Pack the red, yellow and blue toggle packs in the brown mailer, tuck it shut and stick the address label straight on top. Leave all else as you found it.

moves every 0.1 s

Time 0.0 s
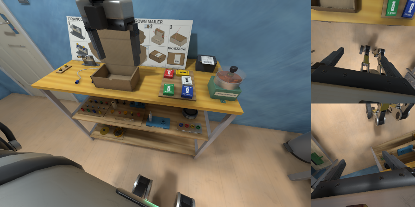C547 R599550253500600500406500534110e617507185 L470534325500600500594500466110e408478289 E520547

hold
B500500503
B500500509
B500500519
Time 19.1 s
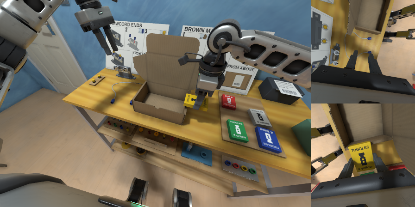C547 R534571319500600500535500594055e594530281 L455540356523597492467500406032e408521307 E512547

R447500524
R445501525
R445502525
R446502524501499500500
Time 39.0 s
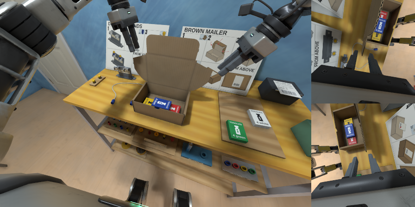C547 R556547335453587517534500594032e611524265 L476541366523597492466500406032e428513313 E512547

R502498506 L500500500500501500500
hold
hold
R494510501 L502508499
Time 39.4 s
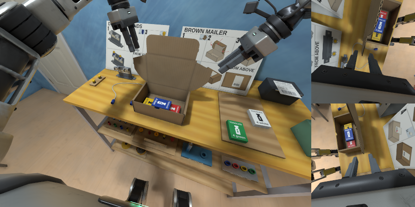C547 R556547337450585518535500594032e611525265 L476541366523597491465500406032e428513313 E512547

R488519503 L503517498
R485524504 L504523498
R485522504 L505523498
R488520503 L506521497
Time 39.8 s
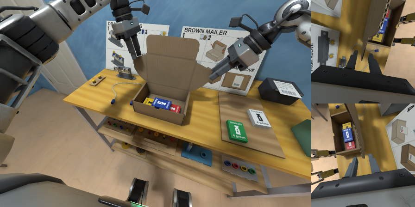C547 R551556338450585518535500594032e610529267 L478549365523597491465500406032e425518314 E512547

R491516503500500500468 L504517498500500500468
R495509502 L502510499
hold
R500500500
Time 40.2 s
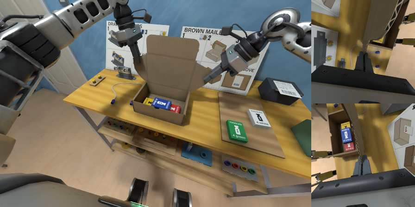C547 R548560339450585518535500594002e609531268 L479554364523597492466500406002e425521314 E512547

R499500500500501500500 L501502500500499500500
R498500498500508500500 L501502498500492500500
R496500496500516500500 L501502497500483500500
R494500495500522500500 L501502495500477500500e487499497
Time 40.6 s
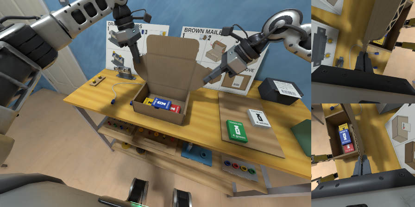C547 R548560338453585524546500589002e611531266 L479554364524597495477500403002e422522313 E512547

R493500495500526500500 L502502495500474500500e485498495
R492501495500527500500 L503502495500473500500
R491501496501527500500 L504502495500472499500
R490501497501527500500 L505502494501472499500
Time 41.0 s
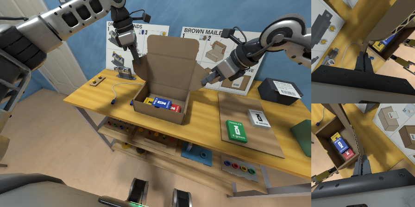C547 R545560335466585541576500565002e613528263 L479554361524597504516500401002e416522311 E512547

R490501498501527500500 L506502495501473499500
R489501499501527500500 L507502495500473499500
R488502500501527500500e486490517 L507502495501473499500
R488502501502527500500 L508502495501473498500
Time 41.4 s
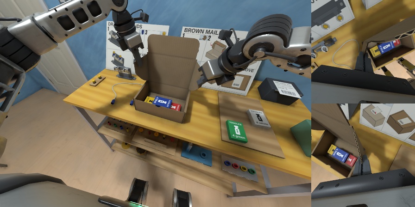C547 R541560334485584553596499529002e609525267 L481554359521597515554502416002e413521310 E512547

R487502501502527500500 L509503495501473498500e501495500
R488502502502526500500 L509503496502473498500
R488503503503525500500 L509503496502474497500
R488503504504525500500 L508503496503475496500
